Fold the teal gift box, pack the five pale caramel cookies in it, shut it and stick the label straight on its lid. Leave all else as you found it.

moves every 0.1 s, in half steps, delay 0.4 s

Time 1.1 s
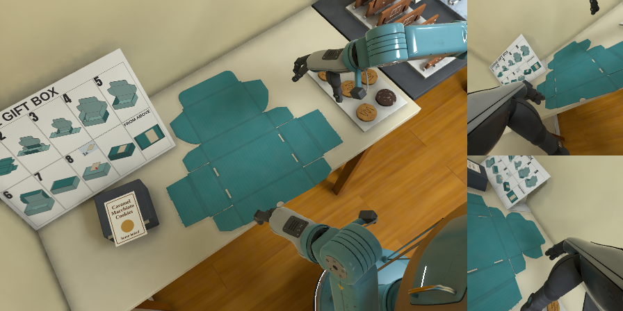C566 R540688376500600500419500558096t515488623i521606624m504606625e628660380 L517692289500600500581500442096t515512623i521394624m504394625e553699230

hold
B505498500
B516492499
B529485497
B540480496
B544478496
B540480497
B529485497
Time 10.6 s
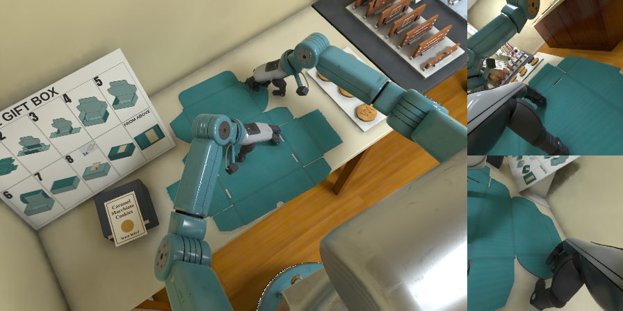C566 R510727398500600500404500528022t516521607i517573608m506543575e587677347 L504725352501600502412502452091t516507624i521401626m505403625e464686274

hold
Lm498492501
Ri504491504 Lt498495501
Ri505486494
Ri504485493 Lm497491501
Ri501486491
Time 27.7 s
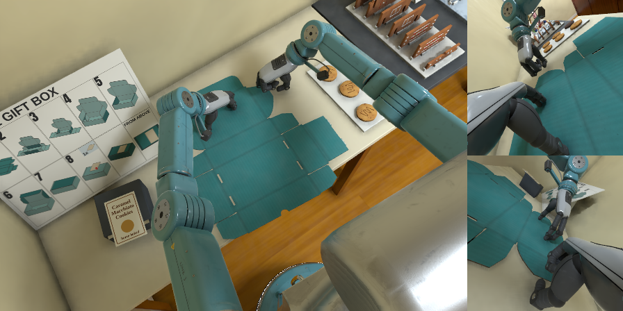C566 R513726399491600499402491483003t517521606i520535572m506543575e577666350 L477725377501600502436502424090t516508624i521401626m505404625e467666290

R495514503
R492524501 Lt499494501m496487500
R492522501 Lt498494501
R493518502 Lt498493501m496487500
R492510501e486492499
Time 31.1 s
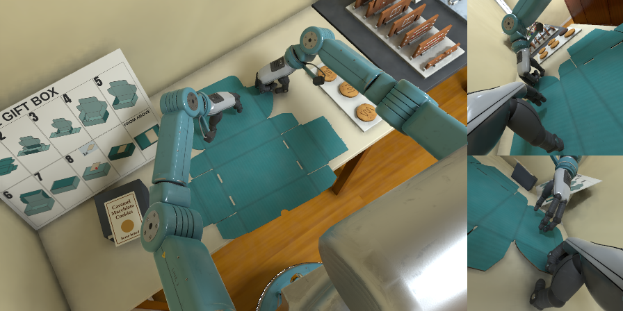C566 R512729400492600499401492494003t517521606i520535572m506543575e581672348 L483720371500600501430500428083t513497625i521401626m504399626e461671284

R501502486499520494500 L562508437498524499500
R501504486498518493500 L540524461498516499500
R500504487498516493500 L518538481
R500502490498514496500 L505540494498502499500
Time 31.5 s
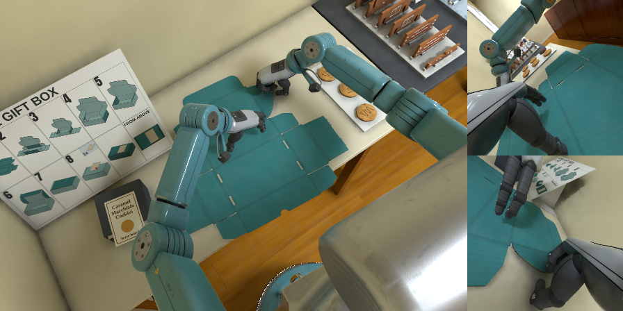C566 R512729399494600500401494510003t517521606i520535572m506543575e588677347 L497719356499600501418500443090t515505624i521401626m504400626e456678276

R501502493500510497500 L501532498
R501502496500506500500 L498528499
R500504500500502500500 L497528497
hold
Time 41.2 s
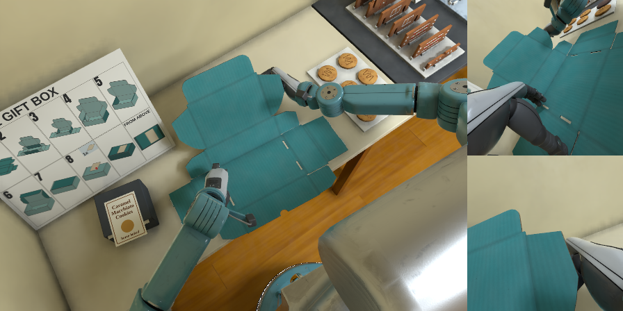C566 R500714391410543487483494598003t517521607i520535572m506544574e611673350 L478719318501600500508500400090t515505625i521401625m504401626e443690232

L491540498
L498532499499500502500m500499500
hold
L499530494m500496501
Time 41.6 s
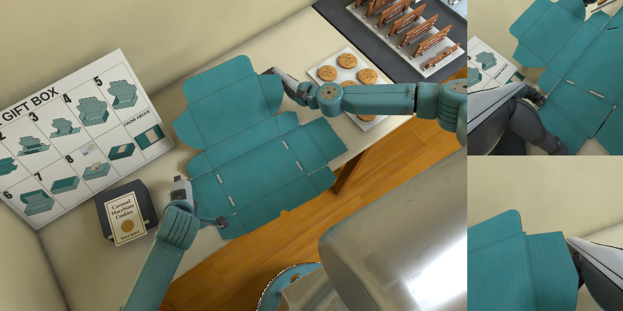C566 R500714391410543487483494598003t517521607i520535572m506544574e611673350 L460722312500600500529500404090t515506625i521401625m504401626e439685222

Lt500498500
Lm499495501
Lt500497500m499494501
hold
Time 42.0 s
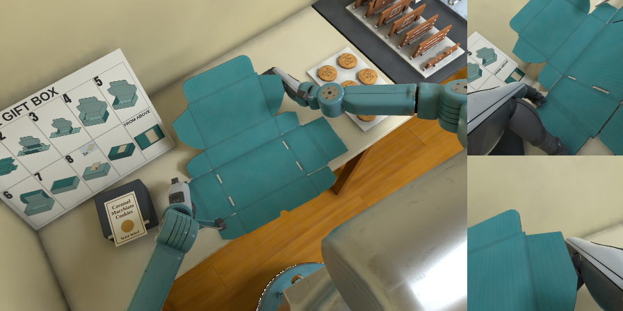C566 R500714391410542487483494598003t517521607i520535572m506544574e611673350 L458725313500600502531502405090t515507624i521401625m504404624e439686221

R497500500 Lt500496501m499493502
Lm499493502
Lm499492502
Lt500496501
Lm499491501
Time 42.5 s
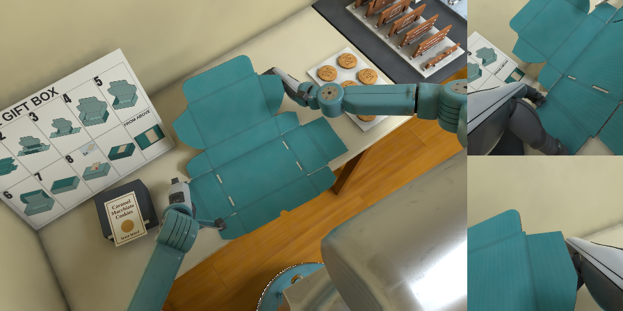C566 R500714391410542487483494598003t517521607i520535572m506544574e611673350 L458725313499600502531502405091t515507624i521401625m504403624e439686221

R500498497 Lt500496501
R505482481503500500500 Lm499490501
R515468463507500501500 Lt500496501
R526460444513500500500e546472504 Lm499489500
R533462431518500500500e551478498 Lt500496501
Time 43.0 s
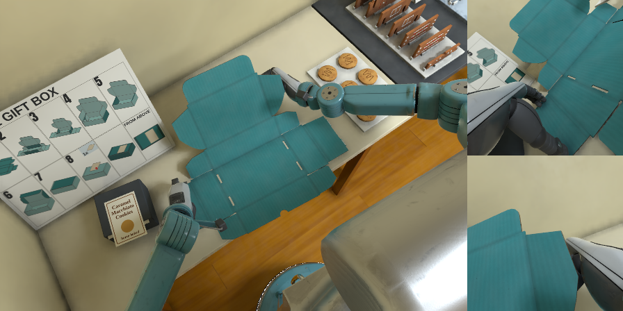C566 R500714391410542487483494598003t517521607i520535572m506544574e611673350 L459725312499600502531502405090t515507624i521401625m504403625e439686221

R535472426523500501500 Lm499489500
R536488421524500499500 Lm499489500
R538504422526500500500 Lt500496501
R534520430524500502500
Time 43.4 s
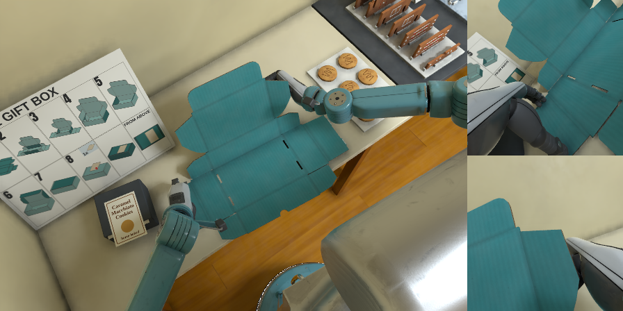C566 R504707383410543490483488598003t517522607i520535572m506544574e618669351 L459725312499600502531502405090t515506624i521401625m504403626e439686220

R521534453520500501500 Lt501496501
R507542479513500500500
R491542511506500499500
R484540529503500500500
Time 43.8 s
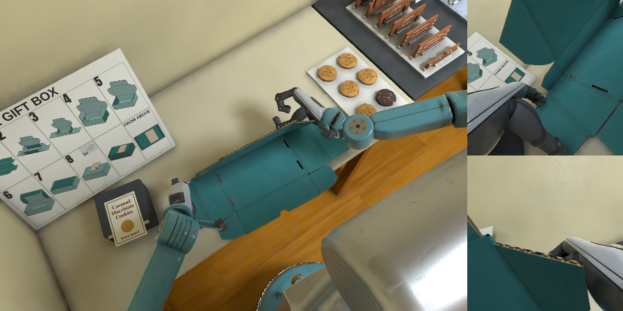C566 R513704366410544499484470594002t517522606i520535572m506544574e628670347 L459725312499600502531502405090t514506624i521401625m504401625e439686221

R489540517504500501500 Lt502496501
R498538499506500499500
R503536490504500498500 Lm499492500
R503534487
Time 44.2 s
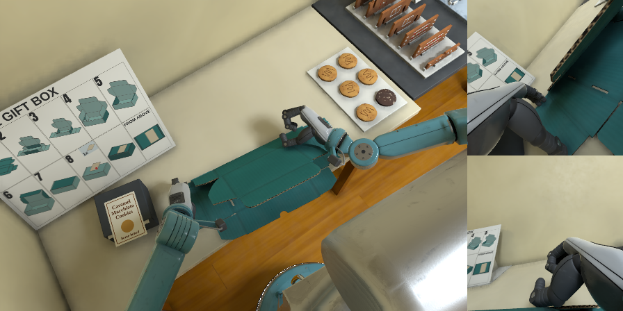C566 R516710360410544504484460591002t518522606i520535572m506544574e629676343 L459725312499600502531502405090t514505625i521401625m504400625e439686221

R500530490
R499528492 Lt502497500
Lm499494500
hold
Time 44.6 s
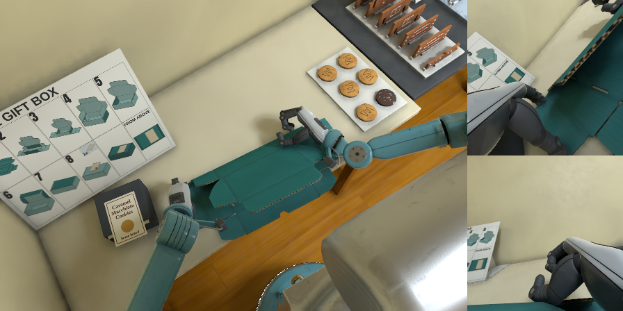C566 R515715363410543505485457589000t521527606i520535572m506544574e627678342 L459725312499600502531502405091t514505625i521401625m504399625e439686221

Lt503496501
hold
Lm498495500
hold
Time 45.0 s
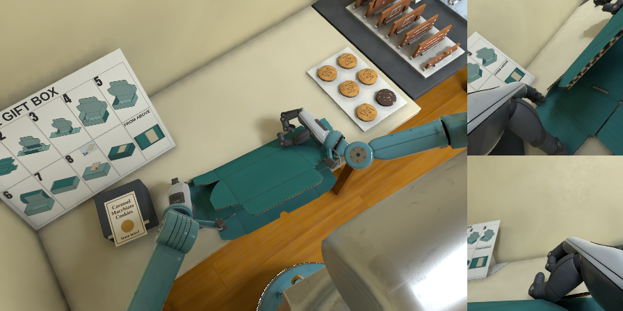C566 R515716362410544505484458589000t523529605i520535572m506544574e627678342 L459725312499600502530502405091t514506624i521401625m504399625e439686221

hold
hold
Lm499496501
hold
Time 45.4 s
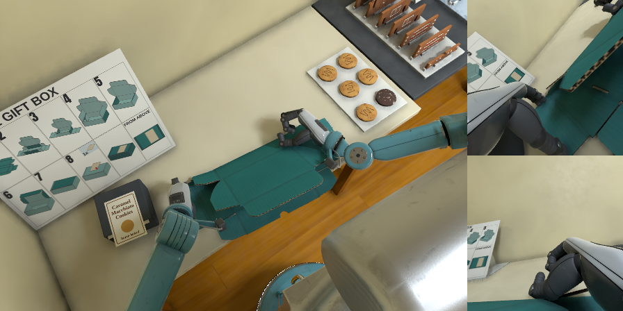C566 R515717362410543505484458589000t523530605i520535572m506544574e627679342 L459725312499600502530502405091t515506624i521401625m504399625e439686221

hold
Lt504495502
Lm499497502
hold
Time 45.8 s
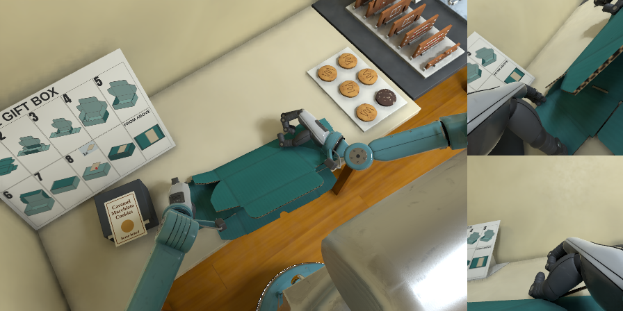C566 R515717362410543505484458589000t523530605i520535572m506544574e627679341 L459725312499600501530501405091t515506624i521401625m504399625e439686221

hold
hold
hold
Lt504496500
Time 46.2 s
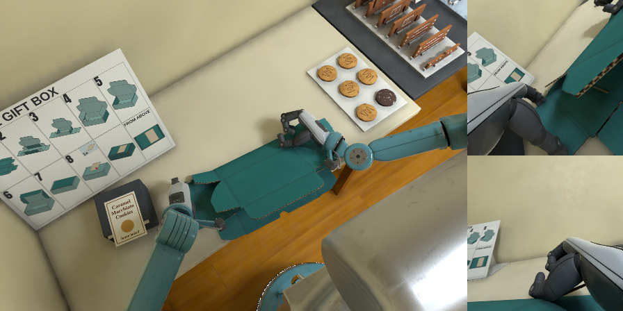C566 R515717362410543505484458589000t523530605i520535572m506544574e627679341 L458725312499600502530502405091t515506625i521401625m504400625e439686221

Lm499497501
hold
Lm498498500
Lt504495501
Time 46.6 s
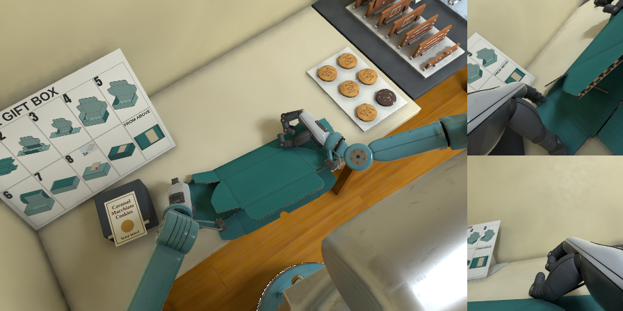C566 R515717362410543505484458589000t523529605i520535572m506544574e627679341 L458725312499600502530502405091t515506625i521401625m504400626e439686220

hold
Lt504494501
hold
hold
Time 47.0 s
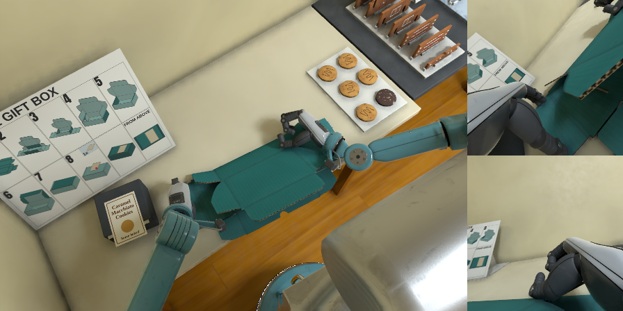C566 R515717362410543505484458589000t522529605i520535572m506544574e627679341 L458725312499600502530502405091t515506624i521401625m504400626e439686220

Lm499499502
Lt504494502
hold
Lt504493502m498500501
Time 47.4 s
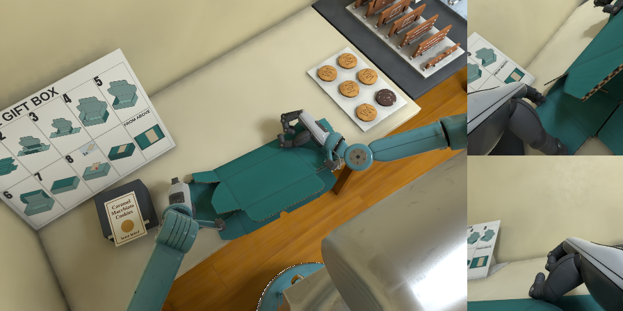C566 R515717362410543505484458589000t522529605i520535572m506544574e627679341 L458725312499600502530502405092t515506624i521401625m504399625e439686221

hold
hold
hold
Lm499500501
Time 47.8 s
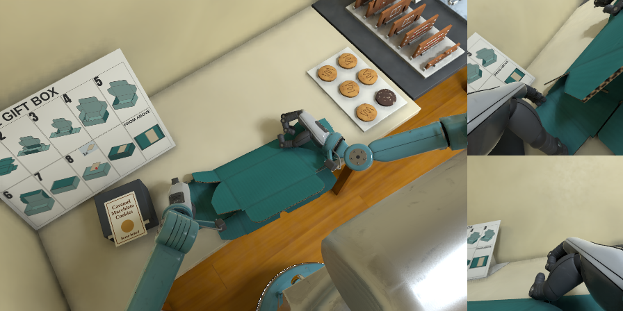C566 R515717362410543505484458589000t522529605i520535572m506544574e627679341 L458725312499600502530502405091t515506624i521401625m504400625e439686221

hold
hold
hold
R493492505497502500500 Lt504493502m499501502
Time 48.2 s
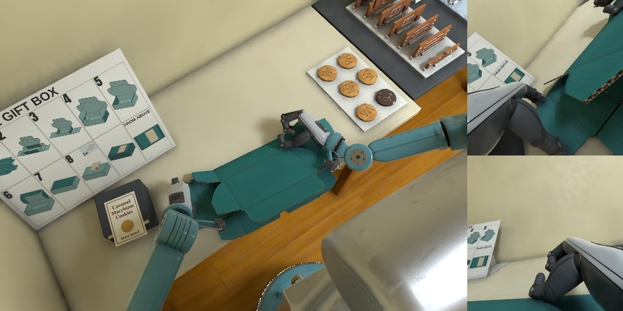C566 R515717362410543505484458589000t522529605i520535572m506544574e627679341 L458725312499600502530502405091t515506624i521401625m504400625e439686221

R492466509493504499500
R500446497492502501500e513470516
R505440488490500500500 Lt504492501
R488454524483500499500
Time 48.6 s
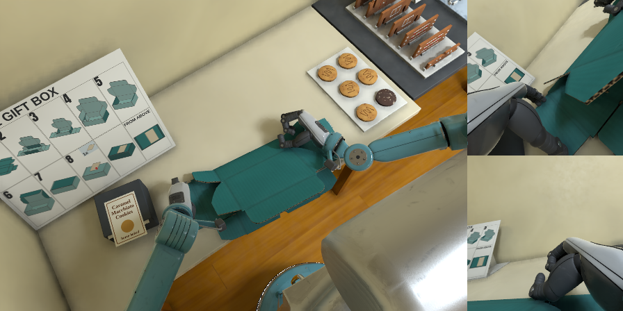C566 R515717362410543505484458589000t522529605i520535572m506544574e627679341 L458725312499600502530502405091t515506624i521401625m504400625e439686221

R464472569474498500500 Lm498501501
R454494587472498500500 Lt504492501
R461510585473500501500
R490516578479500501500
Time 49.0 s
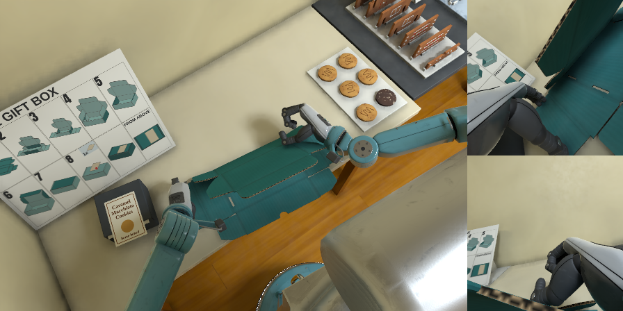C566 R516707361410544503485464592002t517522606i520535572m506544574e629673344 L458725313499600502530502405091t515506625i521401625m504400625e439686220

R524516572486500499500 Lt504491502
R557512563 Lm498502501
R575508551498500499500
R576506537505496497500 Lt504490502
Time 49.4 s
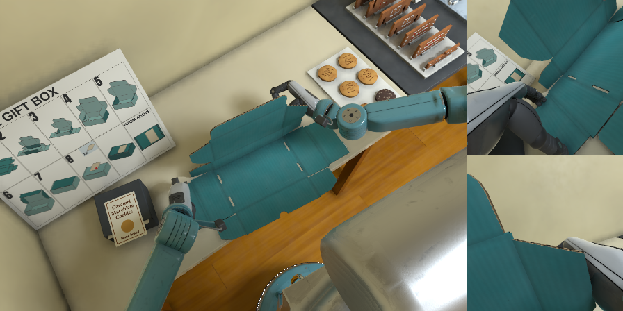C566 R508704376410543494485482597003t517521606i520535572m506544574e623669349 L458725312499600502530502405092t515507624i521401625m504400625e439686221

R565504522512490495500
R543504502519484490500
R524506483526482488500
R513504475530480486500 Lt504490502
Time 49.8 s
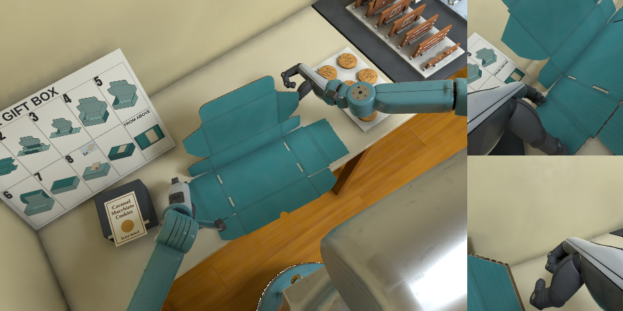C566 R519706389410543491484489598003t517521606i520535572m506544574e629666348 L458725313499600502530502405091t515507624i521401625m504400625e439686221

R512504473528478484500 L499524494m498503502
R510502475527478486500 L499500494
R512504473529478487500 L501476498496500499500
R513502472529478487500 L510468503498514499500t501496501m499504501
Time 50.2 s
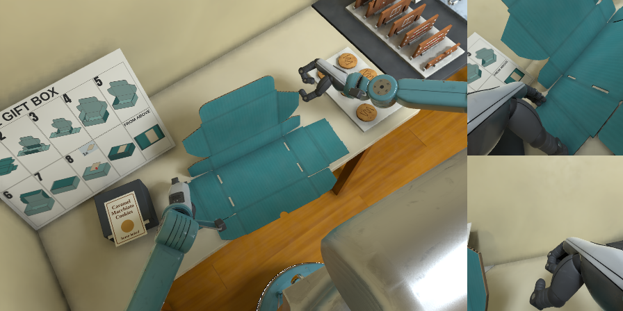C566 R530707390415551488473477593003t517521606i520535572m506544574e638667343 L458725313499600502530502404091t515506624i521401625m504400625e439686221

R516502471527478486500 L521476507500528500500t498506499m501500499
R514502470527480486500 L524488509500534500500t497508499m502498499
R513504472529480487500 L524496509500536500500
R511502470529478487500 L522500508500536500500t498503499m501499499
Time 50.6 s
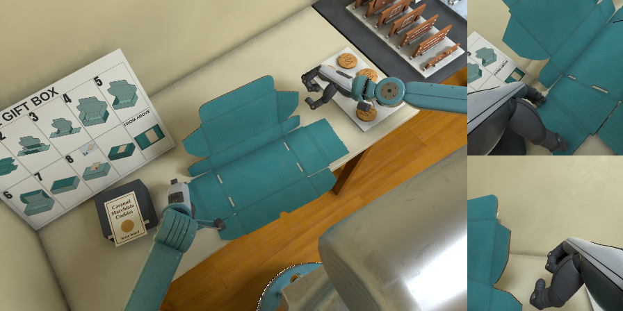C566 R532708385422561487457463583003t517521606i520535572m506544574e642669339 L458724312500600500530500405083t518499626i521401625m503401626e438685221

R513502469527478486500 L522500508500536500500t499501499
R514502470527478486500 L524500509500536500500
R514504470529478487500 L524500509500536497500
R514504470527478489500 L523500506500536497500
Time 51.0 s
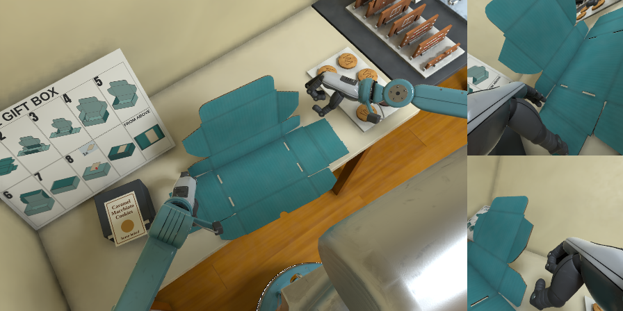C566 R536709378432572490439451563003t517521606i520535572m506544574e646670336 L463719314500600500506500400089t516505625i521401625m504401626e436682223

R514504470527478486500 L523500506500538500500
R514506465526480485500 L524500512500538500500
R510508459526482485500 L524502515500534500500
R501512452516488484500 L523502516500528500500
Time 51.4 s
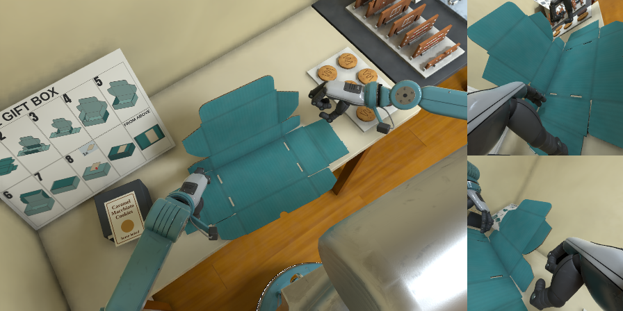C566 R540710371441581497425447540003t517521606i520535572m506544574e649669333 L468719315500600500479500402090t515505624i521401625m504401625e434680226

R493514445504496485500 L520500514500522500500
R489514444500500487500 L517500514500518500500
R487518440500502487500 L517502517500520500500
R485524423498504483500 L522502523500528500500
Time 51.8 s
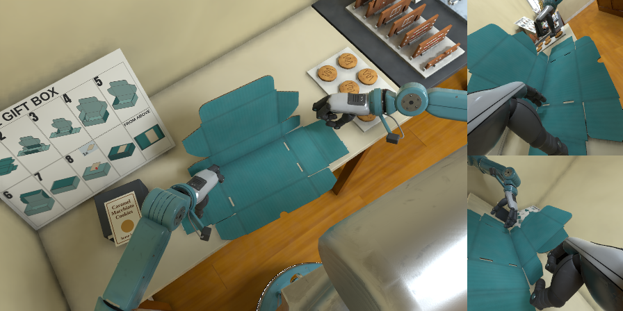C566 R543711364450586505415450518003t517521606i520535572m506544574e652665333 L473719318500600500453500412090t515506624i521401625m504401625e434679231

R481528407495508481500 L528502529498534499500
R476528403497512482500 L531502531500536500500
R475528404500514487500 L533500532500536500500
R473524407501518498500 L533500530500534500500
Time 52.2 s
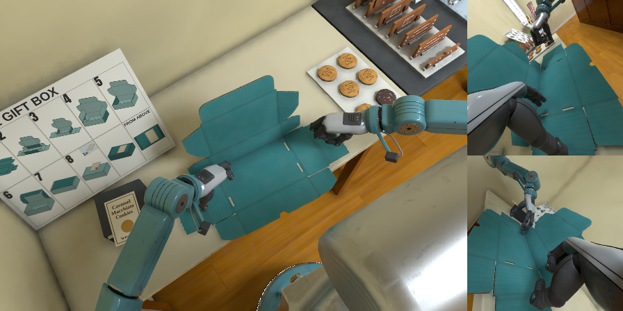C566 R542714353458590507411457515003t517521606i520535572m506544574e652668331 L477719320500600500441500419090t515506624i521401625m504401625e435680237

R472518415504520508500 L530506530500532500500
R476514428504520511500 L520524519500524500500
R482510446504516511500 L511538509500512500500
R490506471503508505500 L505542504
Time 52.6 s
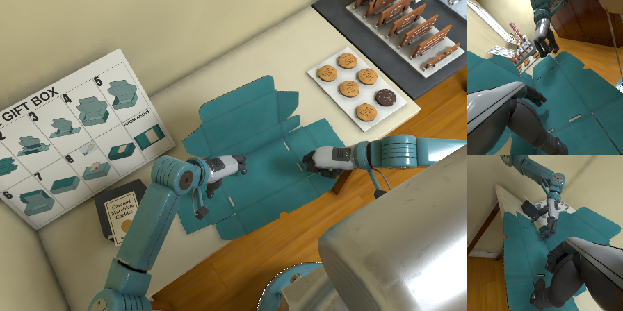C566 R537721331471595507407470523003t517521606i520535572m506544574e646686320 L484719328500600500420500439090t515506624i521401625m504401625e439680249

L502536501
L498530499499500502500m499498501
R497502503500500500500
Lm499496502
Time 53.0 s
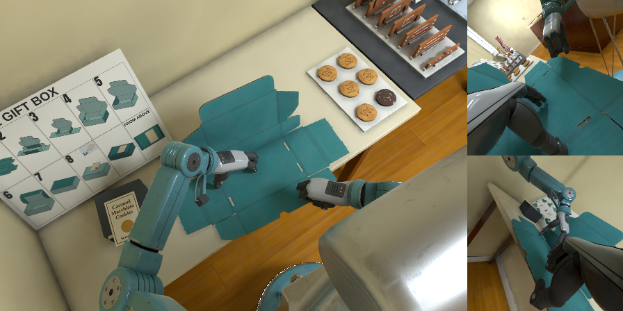C566 R532724315466593513414463536003t517521606i520535572m506544574e641699298 L489724332500600500411500455090t515506624i521401625m504401625e443681257

Lt499497501m499495502
R500500503 Lm498494502
Lt499496501
R499510504 Lm498493502
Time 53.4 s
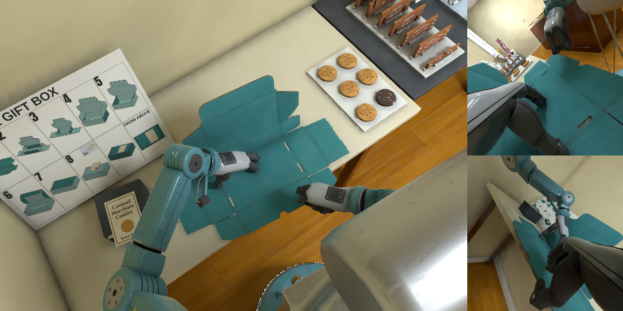C566 R531724314466593515415463536003t517521606i520535572m506544574e641699296 L489725333501600502411501455090t516508624i521401626m505404624e444682257

R498526509 Lm498492502
R497536510
R495534512 Lt498496501m498491502
R493522515 Lm497491502
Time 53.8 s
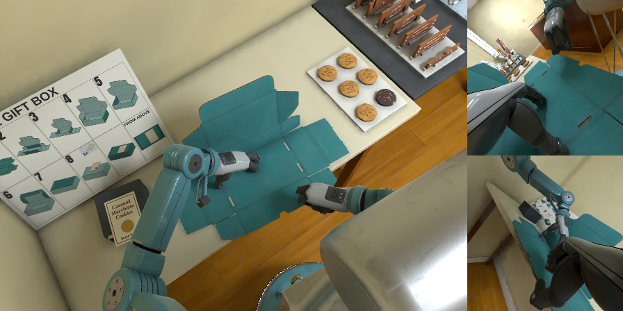C566 R531724314466593515415463536003t517521606i520535572m506544574e641699296 L489725333501600502411502455090t516507624i521401626m505404624e444682257

R491510521 Lm497490502
R491502521 Lm497490501
R490498518
R494494513 Lm497489500
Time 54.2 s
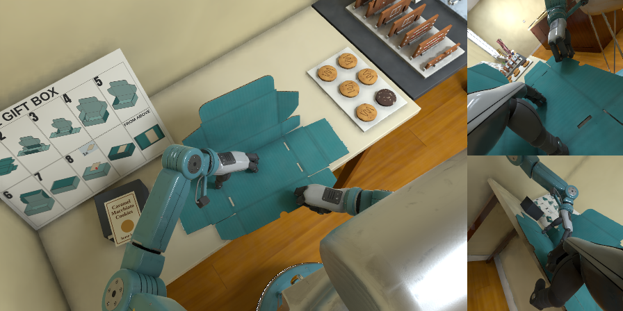C566 R531731316466593515415463536003t517521606i520535572m506544574e641699296 L489725332501600502411502455089t516506624i521401626m505403625e444682257

R495484509
R496478507 Lm497488500
R495476509498500499500
R493474515497500495500 Lt498497500m496488499
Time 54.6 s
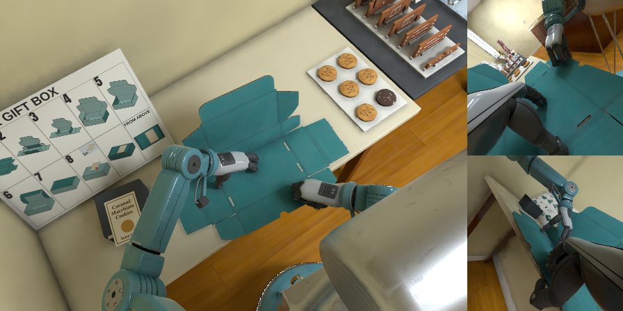C566 R529731319466593515415463536003t517521606i520535572m506544574e639700298 L489725332502600502411503455089t515506625i521401626m505403626e443682256

R490470518496500489500 Lm497487499
R488466521495500488500
R485466524493500486500
R480468530493500486500
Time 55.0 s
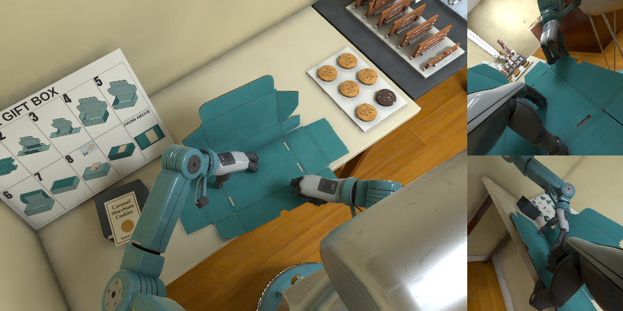C566 R529727321467593514414464537005t517520607i520535572m506544574e638700301 L489725332501600502411502455089t515505625i521401626m504402626e443682256

R478474536493500486500 Lm500493500
R477482541495500488500
R476488542496500489500 Lm501495501
R476496545 Lm501496501
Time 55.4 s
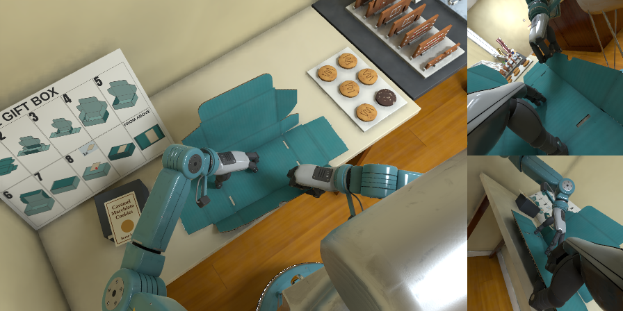C566 R527721325475596510411473538005t517519608i520535572m506544574e632701308 L489725333500600502411501455091t515505624i521401626m502397625e444682257

R477504546498500496500 Lt497498500m502497501
R477514546 Lm502498501
R479520545 Lm502499501
R483520533 Lm502499501
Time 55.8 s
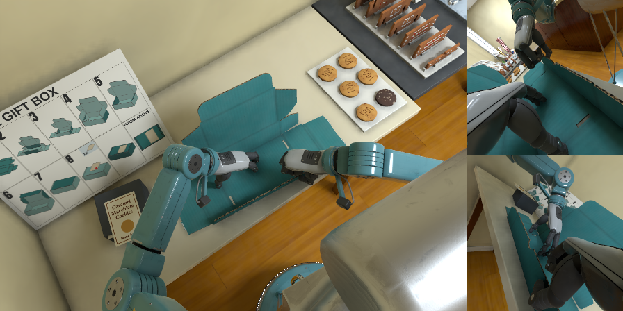C566 R523717332483598507410482539005t518519607i520535572m506544574e622701317 L489725333500600502411501454092t516505624i521401626m502396625e444682257

R491518521 Lt497498501m502500501
R495518512 Lm503501502
R495522509
R496522507 Lm503502501
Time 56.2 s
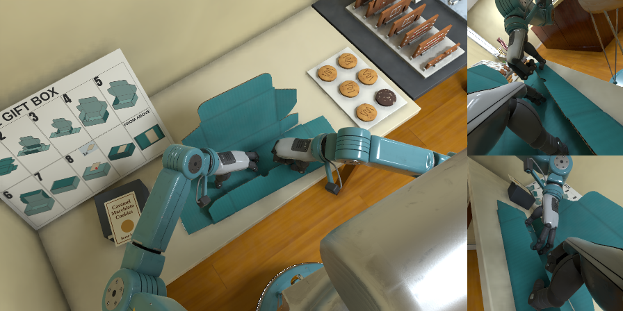C566 R519719339484599506409483539005t519520607i520535572m506544574e617700322 L489725333501600502411501454092t516506624i521401626m503397625e444682257

R496520507
Lt496497500m504502501
Lm504503501
hold
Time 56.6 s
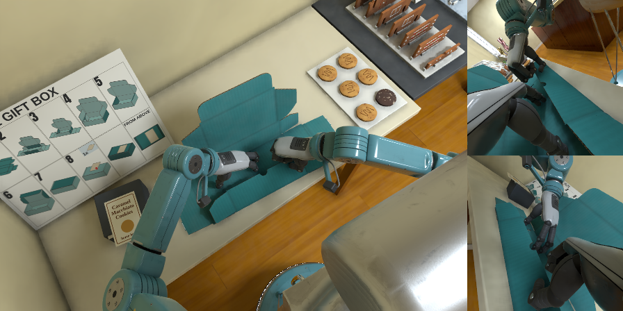C566 R519721341484598506409483539004t519520606i520535572m506544574e617700322 L489725333501600503411502454092t515506625i521401626m503398625e444682257

Lm504504502
hold
R493512512500498500500 Lm504505502
R492500516500496500500 Lt496496500
R498490509500496500500 Lm504506502
R508482491501498498500
R519484471500498497500 Lm504507502
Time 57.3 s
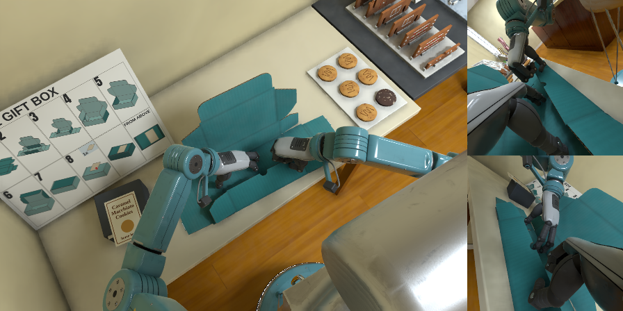C566 R519721341484599506409483539004t519521605i520535572m506544574e617700322 L489725333500600503412502453092t515507624i521401626m503398625e444682257

R524490458498500496500 Lt495495501
R523498457498500496500 L496522492m503508501
R520504460 L496512492t494494501
R516488471 L496494492m503509501
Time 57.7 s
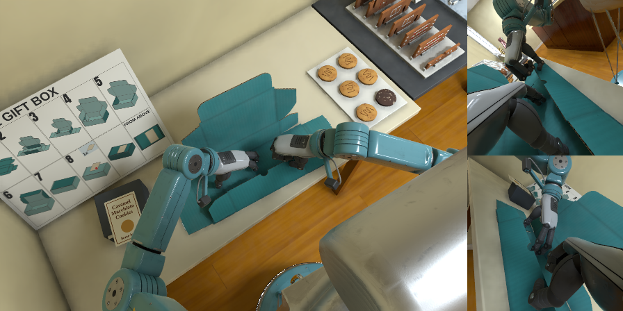C566 R519718340485599506408484537004t518521606i520535572m506544574e617699324 L489725333501600502412502453093t516507624i521401626m504398625e444682257

R510456482 L498474493
R505452491 L498468499t501500500m500502500
L500482500t504503500m498496499
R500498500 Lt504504500m497495499
